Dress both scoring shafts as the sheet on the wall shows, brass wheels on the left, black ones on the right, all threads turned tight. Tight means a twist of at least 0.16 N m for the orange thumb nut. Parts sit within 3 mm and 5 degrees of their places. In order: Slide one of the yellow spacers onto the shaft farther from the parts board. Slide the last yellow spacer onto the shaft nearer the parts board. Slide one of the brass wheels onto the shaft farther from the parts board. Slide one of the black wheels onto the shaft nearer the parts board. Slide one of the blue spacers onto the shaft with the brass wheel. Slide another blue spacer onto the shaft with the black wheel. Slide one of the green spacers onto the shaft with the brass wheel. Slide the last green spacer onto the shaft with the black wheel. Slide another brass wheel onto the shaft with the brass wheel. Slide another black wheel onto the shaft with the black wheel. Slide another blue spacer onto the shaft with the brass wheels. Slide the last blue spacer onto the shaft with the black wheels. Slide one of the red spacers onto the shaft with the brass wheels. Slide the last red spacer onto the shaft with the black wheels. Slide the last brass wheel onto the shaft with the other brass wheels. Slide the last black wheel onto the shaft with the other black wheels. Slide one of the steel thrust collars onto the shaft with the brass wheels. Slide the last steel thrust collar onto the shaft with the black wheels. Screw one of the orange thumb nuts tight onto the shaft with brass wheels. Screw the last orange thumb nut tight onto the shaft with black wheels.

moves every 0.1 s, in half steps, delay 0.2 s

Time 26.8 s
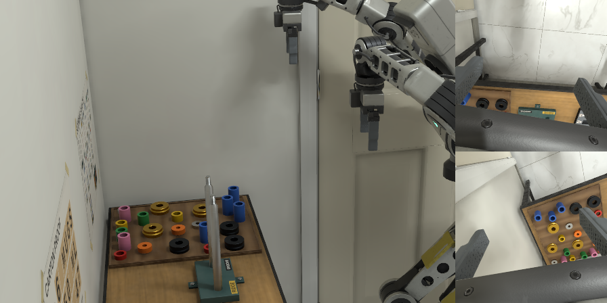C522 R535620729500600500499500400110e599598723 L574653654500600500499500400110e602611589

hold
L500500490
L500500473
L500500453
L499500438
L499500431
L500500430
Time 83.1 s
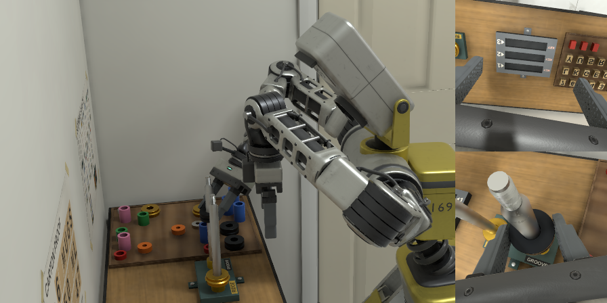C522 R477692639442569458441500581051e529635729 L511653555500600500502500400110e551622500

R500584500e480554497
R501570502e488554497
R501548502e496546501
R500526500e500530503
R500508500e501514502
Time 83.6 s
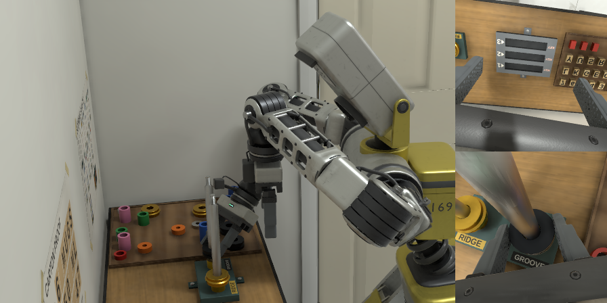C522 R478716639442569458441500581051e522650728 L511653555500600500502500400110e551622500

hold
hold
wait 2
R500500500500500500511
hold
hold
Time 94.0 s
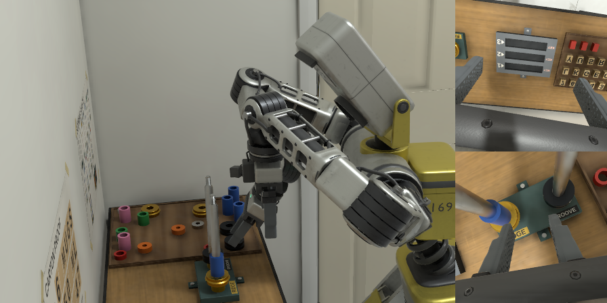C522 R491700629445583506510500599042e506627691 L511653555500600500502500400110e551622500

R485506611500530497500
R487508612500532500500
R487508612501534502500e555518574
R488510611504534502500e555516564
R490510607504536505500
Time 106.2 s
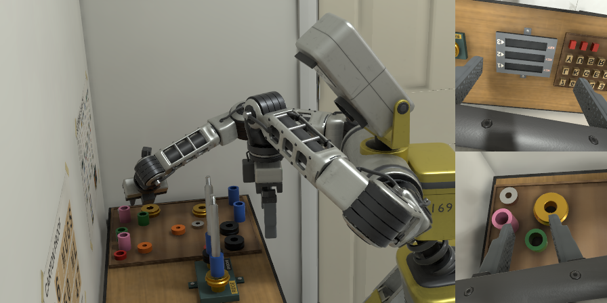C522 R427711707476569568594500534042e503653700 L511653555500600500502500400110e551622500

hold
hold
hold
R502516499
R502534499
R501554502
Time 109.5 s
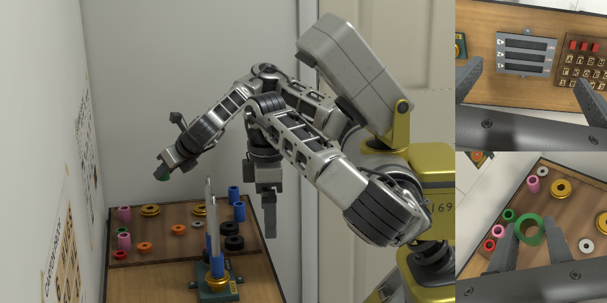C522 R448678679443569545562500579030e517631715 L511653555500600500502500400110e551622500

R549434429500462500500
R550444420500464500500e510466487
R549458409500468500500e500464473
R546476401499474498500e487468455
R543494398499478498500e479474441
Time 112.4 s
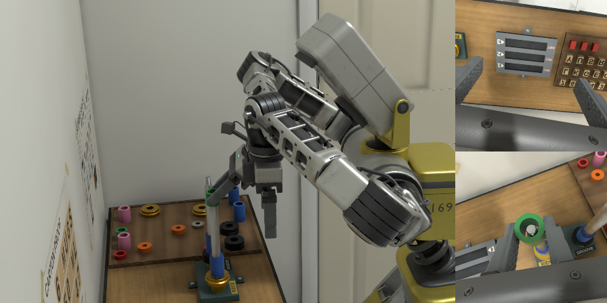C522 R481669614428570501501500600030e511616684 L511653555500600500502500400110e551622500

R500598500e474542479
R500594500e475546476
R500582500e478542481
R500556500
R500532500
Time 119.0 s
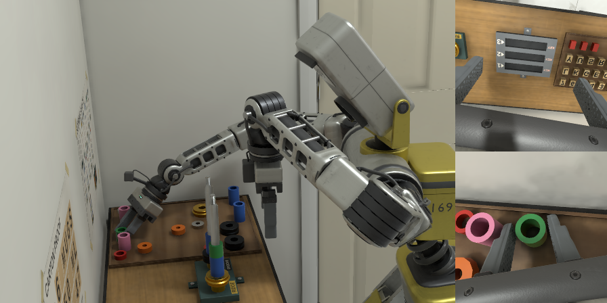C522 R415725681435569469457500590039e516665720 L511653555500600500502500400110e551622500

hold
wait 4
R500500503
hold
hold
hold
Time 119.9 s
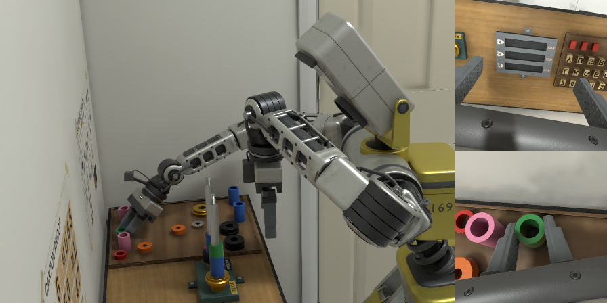C522 R415725681435569469457500590030e516665720 L511653555500600500502500400110e551622500

R500484500
R500464500
R502432499
R508410494
R524402485502506499500
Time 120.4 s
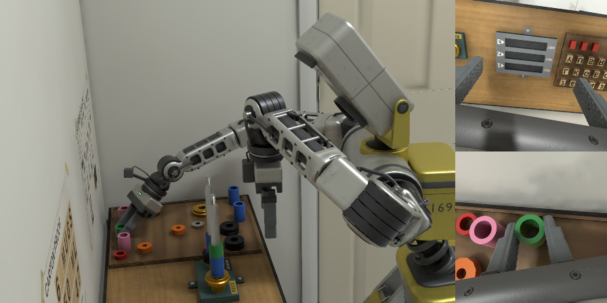C522 R415721682435569469457500590030e516663721 L511653555500600500502500400110e551622500

R540408473500514497500e524438522
R551412465499518498500e524440519
R557416463500518500500e525448516
R559418461500518500500e520456510
R556418461500518500500e515458504
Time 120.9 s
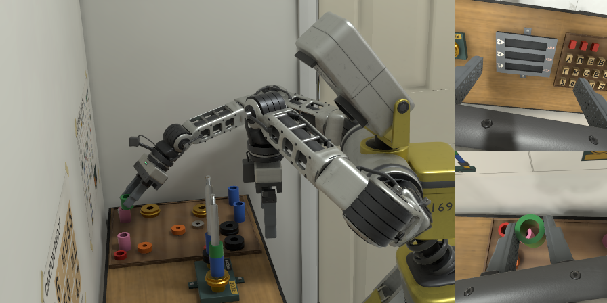C522 R422697676433570475465500594030e521649726 L511653555500600500502500400110e551622500

R557418460500518500500
R557418460499518498500
R559418459499518498500
R562422456500520497500
R570434453502522499500
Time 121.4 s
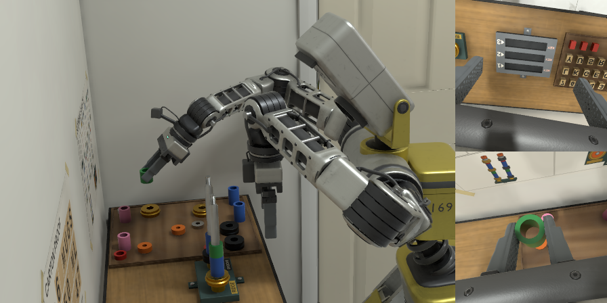C522 R438674666429569487481500598030e525637727 L511653555500600500502500400110e551622500

R576448448500522500500e492444463
R583468443499524498500
R587488440500526497500
R589502439502524499500
R584504442502522499500
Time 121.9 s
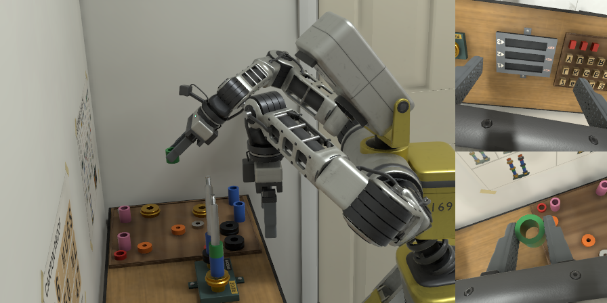C522 R458658653428569501502500600030e524624720 L511653555500600500502500400110e551622500

R563506458500518497500e487462440
R541504472499512498500
R521504484499506498500
hold
hold
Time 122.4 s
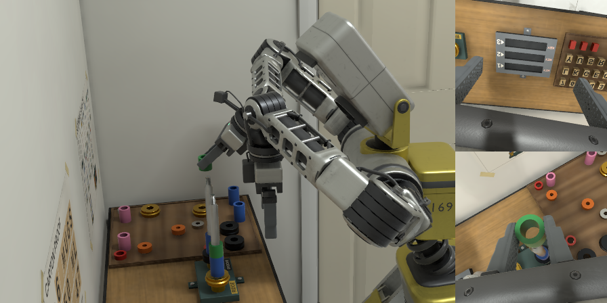C522 R477658641429569515520500598030e520614705 L511653555500600500502500400110e551622500

hold
R497516500
R496532498
R499544498
R502552499
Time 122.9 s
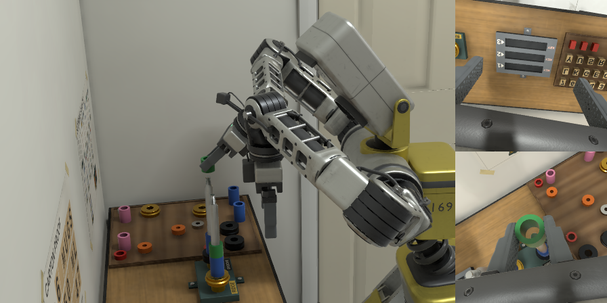C522 R477659640430569515521500598030e519614704 L511653555500600500502500400110e551622500

R500566500
R500578500
R500592500e474534485
R500600500
R500594500
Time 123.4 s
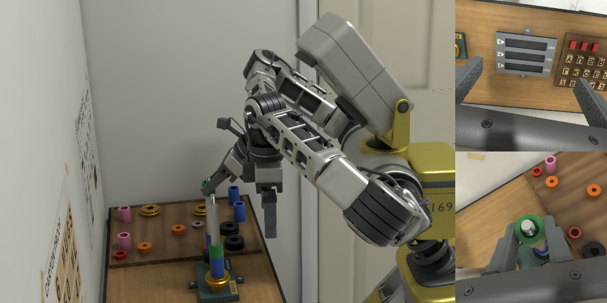C522 R477676640430569515521500598030e514620702 L511653555500600500502500400110e551622500

R501582502
R500556500
R500532500
R500514500
hold
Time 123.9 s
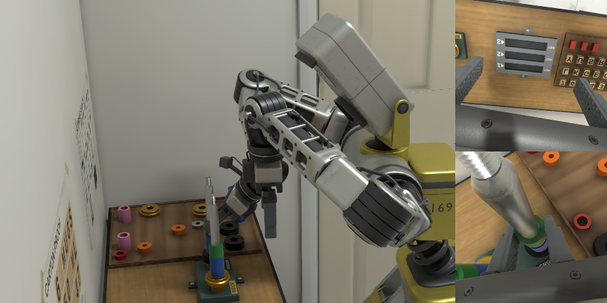C522 R477698640430569515521500598030e507632697 L511653555500600500502500400110e551622500

hold
R500502500500500500512
hold
hold
R500498500
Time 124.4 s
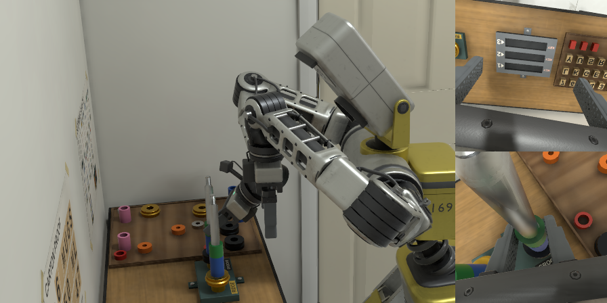C522 R477700640429569515521500598043e506633697 L511653555500600500502500400110e551622500

hold
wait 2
R515492496498500491500e506484501
R534482492497500482500e509480506
R557472490494500475500e512480513
R566470495493502468528e517480522
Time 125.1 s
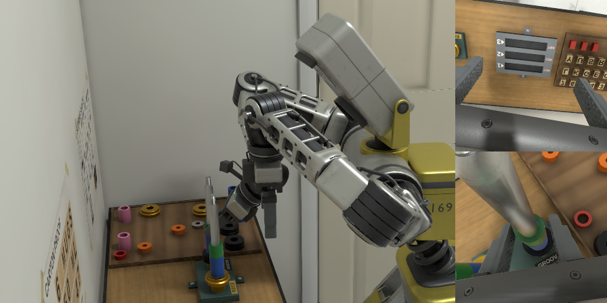C522 R478700640431571515521500598042e506631697 L511653555500600500502500400110e551622500

R549478519494506472500
R523492548494512479500
R500506580494518482500
R485516601496520485500
R480518610496522488500e562532593
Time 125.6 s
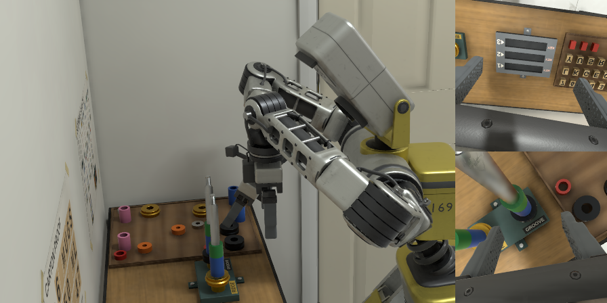C522 R491694643450586513526500597070e512628706 L511653555500600500502500400110e551622500

R478518611497524490500e567530587
R475520611498524494500e567532573
R470522610501522502500
R465524606507522510500
R461528604513522518500
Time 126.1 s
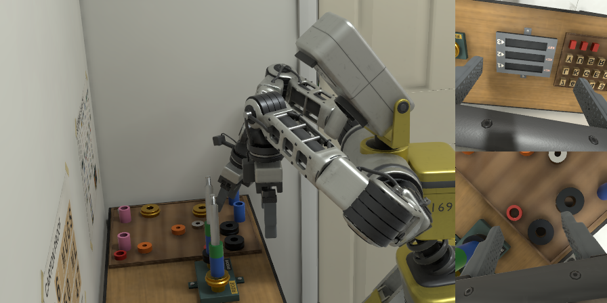C522 R485698672463591518545500589070e528637730 L511653555500600500502500400110e551622500

R458530604517524522500
R457530602519522526500e525524516
R455530601521522524500e516518511
R458526594520520523500e510518507
R468520571516516518500e502514503
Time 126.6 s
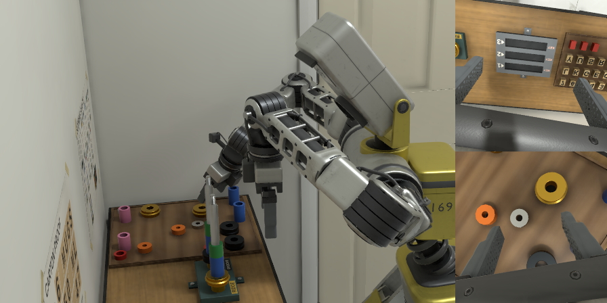C522 R475706701455582537563500578070e540646739 L511653555500600500502500400110e551622500

R478512544511510512500
R487506520506504508500
R496502505
hold
hold
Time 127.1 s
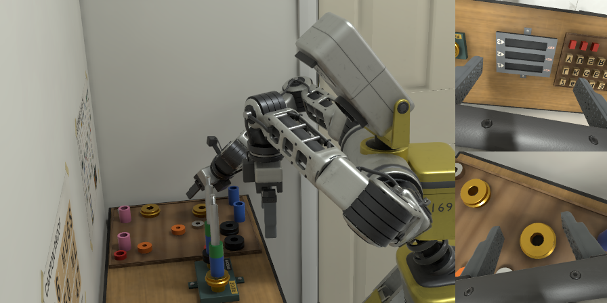C522 R467711718450570552572500569070e541649740 L511653555500600500502500400110e551622500

hold
hold
R499516498
R499536498
R500556500
R500564500
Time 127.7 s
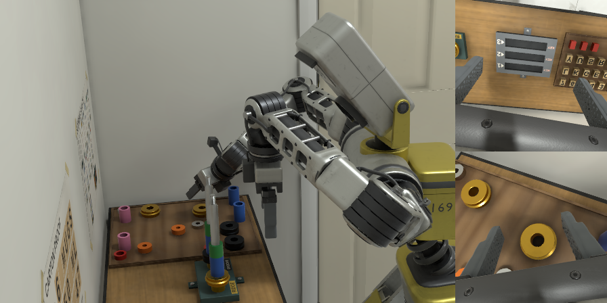C522 R467712718450569552572500570070e540650740 L511653555500600500502500400110e551622500

R502550499
R502530499
hold
R500504500
hold
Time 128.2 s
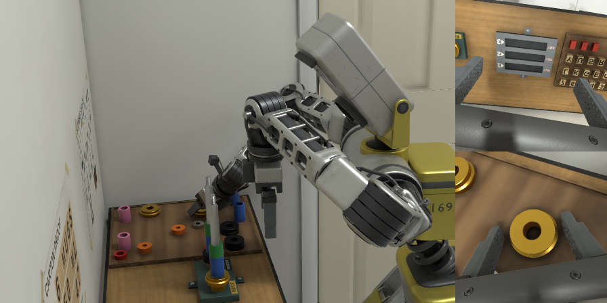C522 R467725718450569552572500569070e536654738 L511653555500600500502500400110e551622500

R500500500500500500477
hold
hold
hold
hold
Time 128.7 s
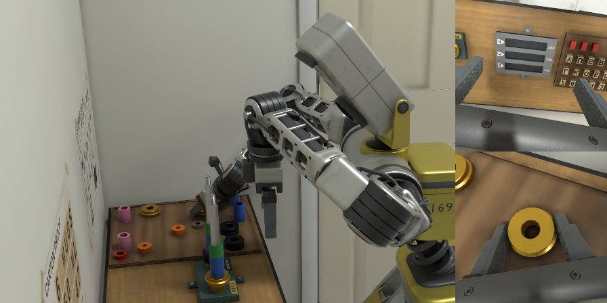C522 R467726718450569552572500569056e536654738 L511653555500600500502500400110e551622500

hold
R498484501
R500462500
R499430496500500500500
R502408489500498500500
R504406465500490500500
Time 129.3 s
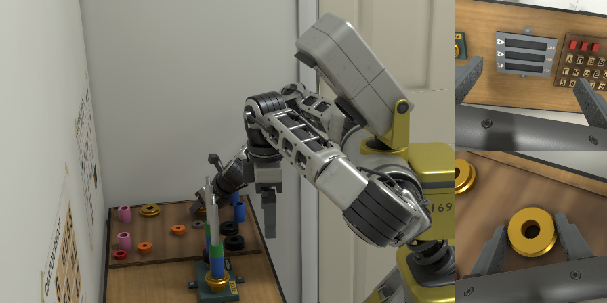C522 R467722718450570552572500570056e538653739 L511653555500600500502500400110e551622500

R506416441501482502500e502470499
R508424424503476500500
R509428416502472499500
R509432416500472500500
R509432416500472500500
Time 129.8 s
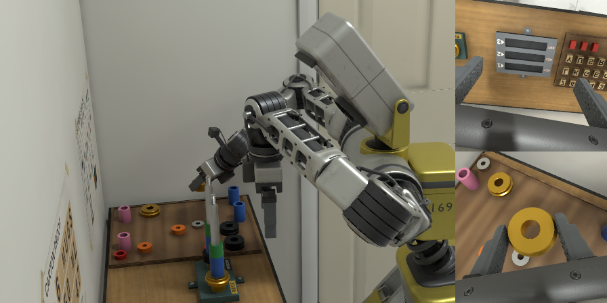C522 R469700706444569545563500578056e540646739 L511653555500600500502500400110e551622500

R508432414500472500500e477460480
R510430413500472500500e475456474
R510430413498474501500e476454471
R511432414498474501500e478454467
R509432416500472500500e479456466
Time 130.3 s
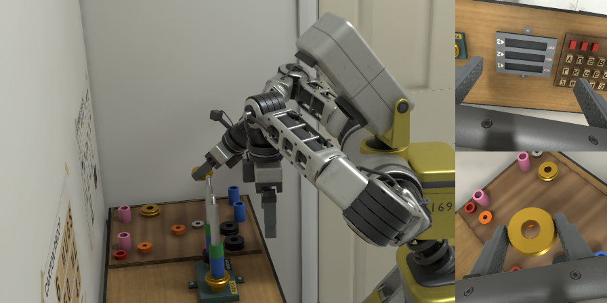C522 R472681683435570529540499592056e534637734 L511653555500600500502500400110e551622500

R511432414500472500500e480456463
R511436412500474500500e479456458
R511442407500476503500e476456451
R511464402498482501500e467458435
R512484396500488500500e459462421
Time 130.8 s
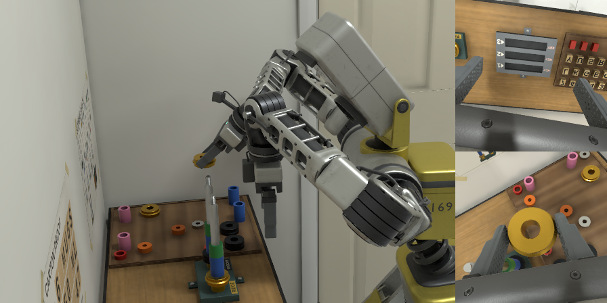C522 R475663659430570512516500599056e528625724 L511653555500600500502500400110e551622500

R513498393500490500500e457468409
R514502392500492500500e461472404
R515502396498494501500e467476402
R514502402498494501500e475484409
R511502427e486490431
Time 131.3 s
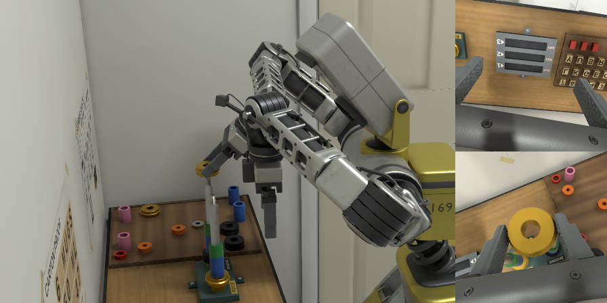C522 R478659631429570503504499600056e517615701 L511653555500600500502500400110e551622500

R508502454500496500500
R503498480
R501498494
hold
hold
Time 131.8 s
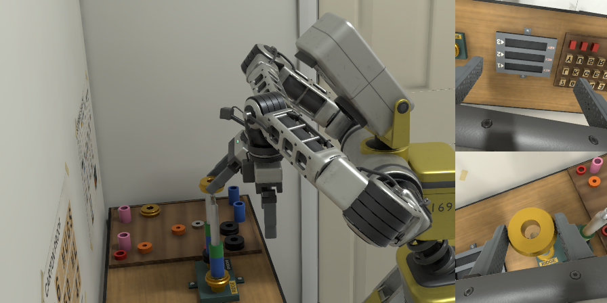C522 R481659614429570500500500600056e514612685 L511653555500600500502500400110e551622500

R500514500
R501532502
R501548502501500502500
R500556500
R500572500
R501588502
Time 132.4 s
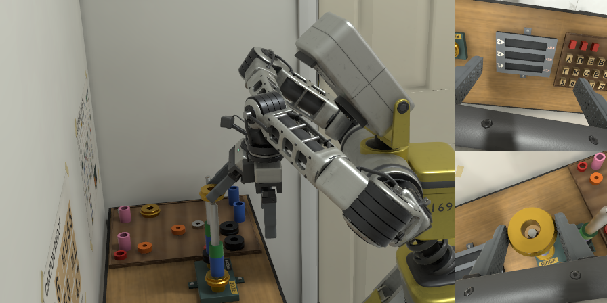C522 R481666614428570500500500600056e512615684 L511653555500600500502500400110e551622500

R500594500e476538478
R500588500e477538480
R501562502e485528484
R501536502
R500514500
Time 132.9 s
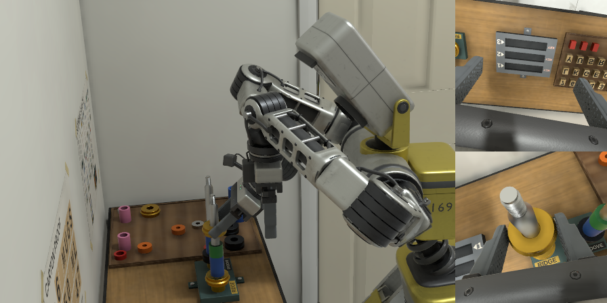C522 R481688614428569501500499600056e506624679 L511653555500600500502500400110e551622500

hold
hold
R500500500500500500512
hold
hold
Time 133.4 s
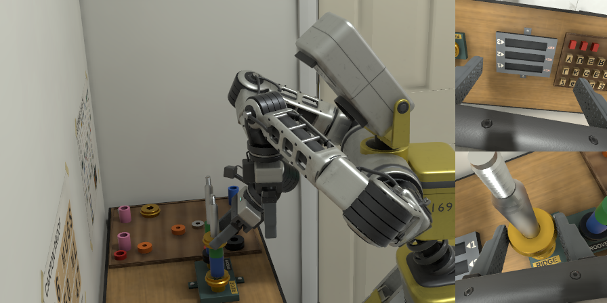C522 R481693614428569501500499600056e504626678 L511653555500600500502500400110e551622500

hold
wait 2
R516492501500500493500
R536484501500500483500
R557472503500500473500
R569468509500502467496
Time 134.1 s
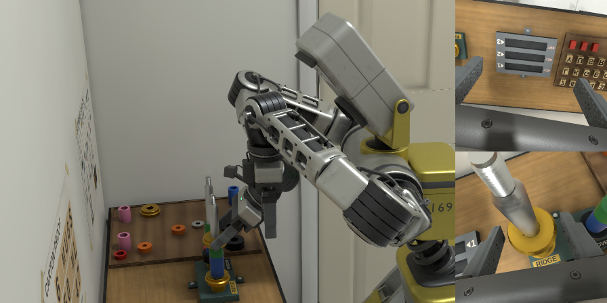C522 R482693614429571500500500600068e505626678 L511653555500600500502500400110e551622500

R552472533499506468500
R528484561498508471500
R504494589499512476500e523508598
R492502606500516480500e533516610
R488514611498520484500e539526609
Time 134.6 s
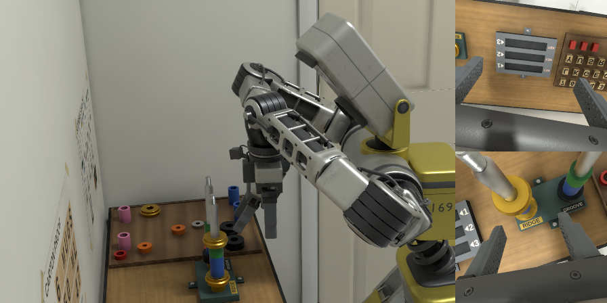C522 R495686621451587502504500600064e507624689 L511653555500600500502500400110e551622500

R487526610499524488500
R485538606501530494500
R485546601501534502500
R486548595503536508500
R488546591506536511500
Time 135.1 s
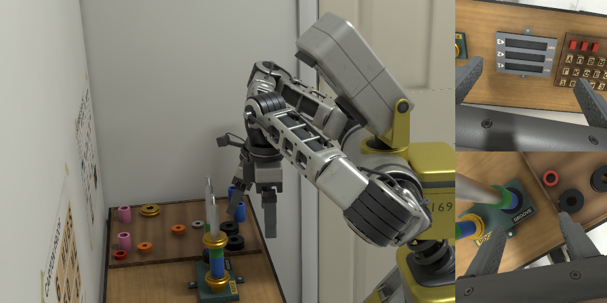C522 R492691650463593509524500597064e517632717 L511653555500600500502500400110e551622500

R489544586508536514500e528526534
R488542581508536514500e525520526
R490542580510536513500
R490542577511536512500
R491532562509528508500
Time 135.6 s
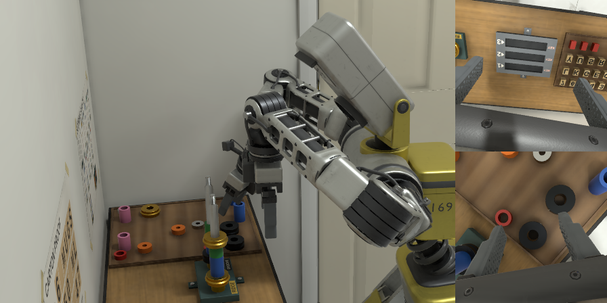C522 R489704675460588526555500584064e526640729 L511653555500600500502500400110e551622500

R495522544506518505500
R500512523504510505500
hold
R499498498500500500500
R499498498
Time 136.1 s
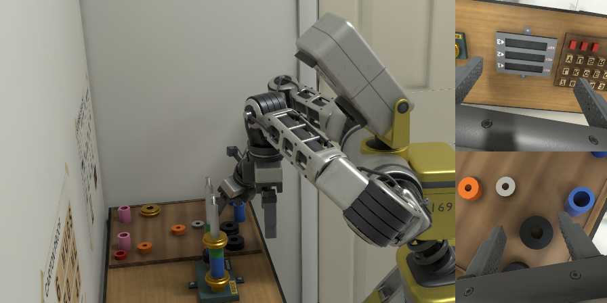C522 R487712689461583540572500569064e530646733 L511653555500600500502500400110e551622500

hold
R500502500
R500516500
R500534500
R502552499
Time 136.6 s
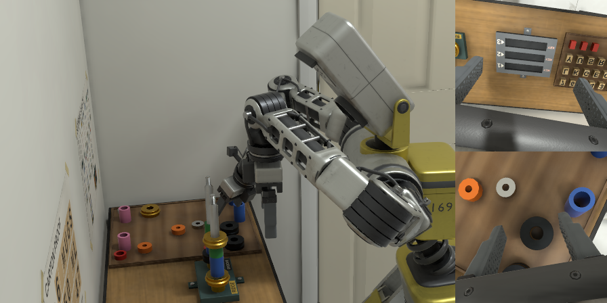C522 R487712689461583540572500569064e529646733 L511653555500600500502500400110e551622500

R503562498e483520490
R502550499
R500530500
hold
hold
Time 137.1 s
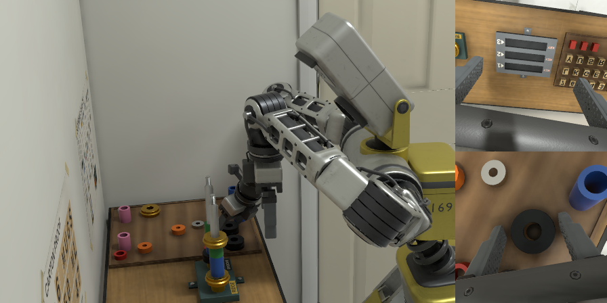C522 R487725689461583541572500569064e526651731 L511653555500600500502500400110e551622500

R502500499
R502500499500500500477
hold
hold
hold
hold
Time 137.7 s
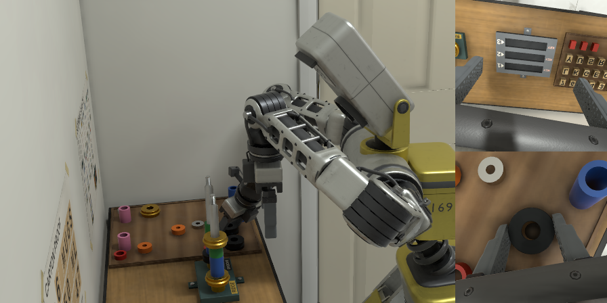C522 R487726689461583541572500569051e526652731 L511653555500600500502500400110e551622500

hold
R500484500
R500462500
R499430498
R497406492500496500500
R494398475500484500500e512452499
R491400454501474502500e500448490
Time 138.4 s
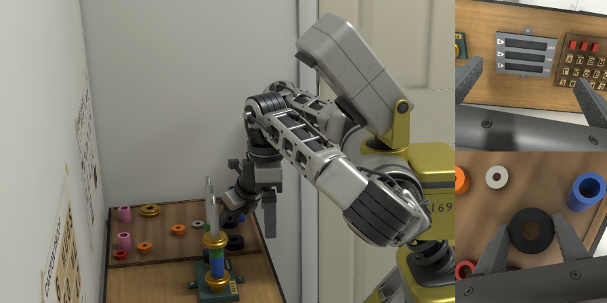C522 R487718689461583540572500569051e528649732 L511653555500600500502500400110e551622500

R487404442501468502500e494452482
R487408440500464500500e496456481
R486408438500462500500e497454480
R488408437500464500500
R488410437500464500500
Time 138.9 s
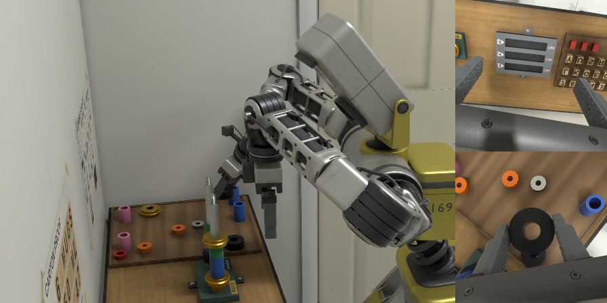C522 R485691677453583530553500585051e529636730 L511653555500600500502500400110e551622500

R486410438500464500500
R487410435500464500500
R486416431498464501500
R485442419500468503500e479464456
R483472413501474502500e470468443
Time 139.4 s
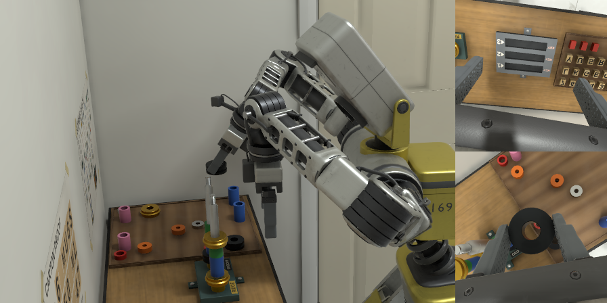C522 R481667659446583512521499598051e527625723 L511653555500600500502500400110e551622500

R486492428500484500500
R491500452498492501500
R496500478498496501500
R498500494
hold
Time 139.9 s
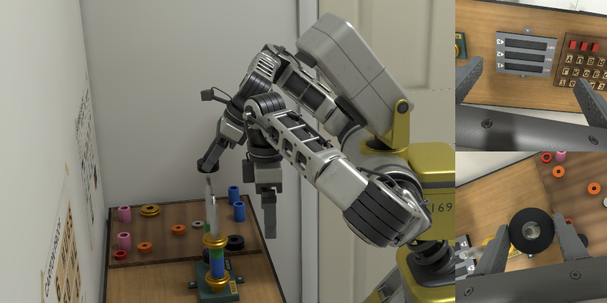C522 R478659640444583501501499600051e520619711 L511653555500600500502500400110e551622500

hold
hold
hold
R501514502
R501532502
R500548500
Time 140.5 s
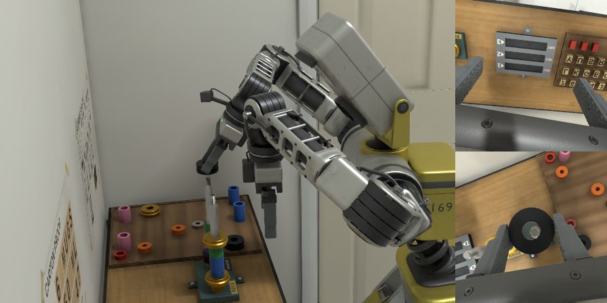C522 R477659640444583500500500600051e520619710 L511653555500600500502500400110e551622500

R500558500
R502572499
R501586502
R500592500e480534497
R500586500e481532494
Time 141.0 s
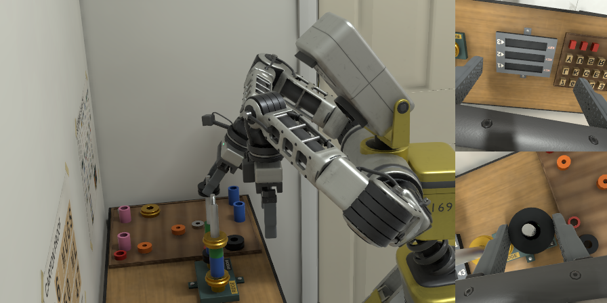C522 R477676640444583500501500600051e517624711 L511653555500600500502500400110e551622500

R503562500e485526494
R503536500e492516496
R501514502
hold
hold
